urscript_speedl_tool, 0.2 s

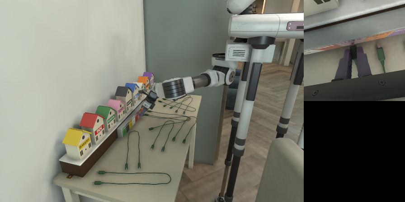R -83 602 1175, -47 87 16, 33 0 95, 12. Base. Camera 642, -1 40 92, 100 3 0

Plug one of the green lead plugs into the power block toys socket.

speedl(in_tool([0.028, -0.001, 0.014, 0.00, 0.00, 0.00]), a=5)
rq_move(254)
set_base([0.000, 0.000, 0.00])
